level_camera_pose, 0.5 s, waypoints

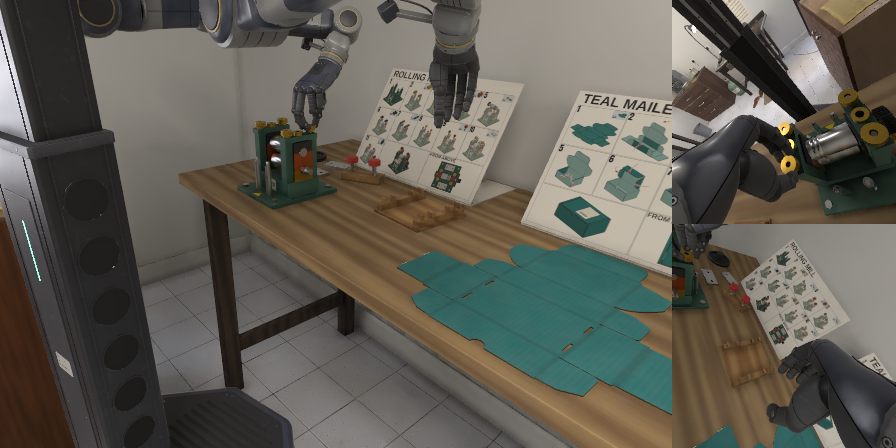R 184 165 833, 0 100 0, 27 0 96, 44, tips 15 17 124, 22 76 126, 4 76 126, -13 76 121, -27 78 109. L -60 233 1092, 0 100 -1, 64 1 76, 18, tips 16 -29 124, 24 -62 125, 6 -62 125, -10 -43 56, -22 -41 51. Base. Camera 411, 0 41 91, 100 0 0
R546541458500600500527500596044t500500500i500500500m500500500r500500500l500500500 L485558523500600499564501576018t500500500i500500500m500500500r500500500l500500500 B500500500

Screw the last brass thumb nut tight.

Ri500501500 L485558523500600500565500576003t499486496i499507498m500504499r500501500
